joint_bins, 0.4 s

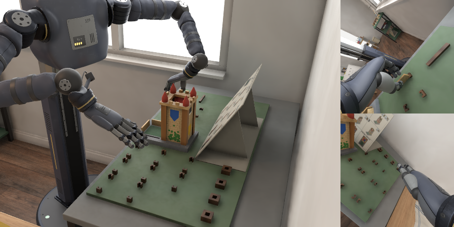R joints 50 58 -49 110 65 -65 13, 541 -240 215, 0 1 -100, 86 50 1, 29, tips 56 104 74, 27 143 97, 4 154 102, -17 145 98, -40 123 86. L joints 67 76 -102 105 106 -83 -152, 288 367 64, 3 -21 -98, 99 15 0, 16, tips 15 -31 124, 21 -62 125, 4 -62 125, -12 -63 122, -28 -65 109. Torso joints 764. Base. Camera 1214 -785 784, -56 68 -48, 76 65 2

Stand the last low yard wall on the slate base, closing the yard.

128 128 128 128 128 128 128 79 128 128 128 128 128 128 128 128 128 128 128 128 128 128 128 121 122 126 120 126 136 124 44 128 128 128 128 128 128 128 128 128 128 128 128 128 128 128 128 128 128 128
